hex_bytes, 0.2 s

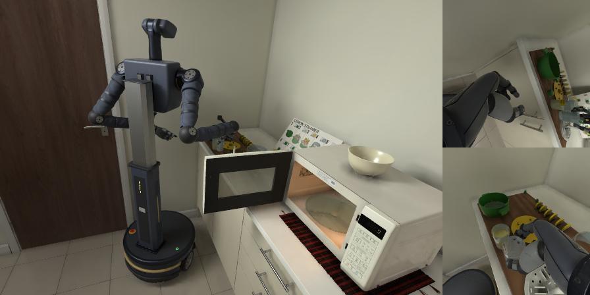R 37 603 1426, -49 84 23, 44 0 90, 43, tips 14 17 124, 23 74 126, 6 74 126, -10 43 56, -22 42 51. L -300 640 1564, 91 18 -37, -22 -53 -82, 10, tips 15 -30 124, 15 -64 125, 6 -44 74, -10 -40 66, -22 -39 59. Base. Camera 701, 3 41 91, 100 -6 0

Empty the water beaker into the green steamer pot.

7FB80180E800800800B65800800800800800800800800800800800800800800800800800800800800800E66800800800800800800800800800800800800800800800800800800
